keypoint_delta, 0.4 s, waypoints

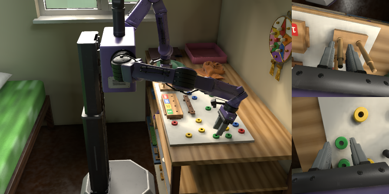R 364 859 1221, -34 94 -3, -9 0 100, 44. L 122 832 1743, -1 100 1, -8 -1 100, 28. Base. Camera 920, 0 48 88, 100 0 0

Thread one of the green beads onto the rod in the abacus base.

R499499500 L498506501504500471500500527
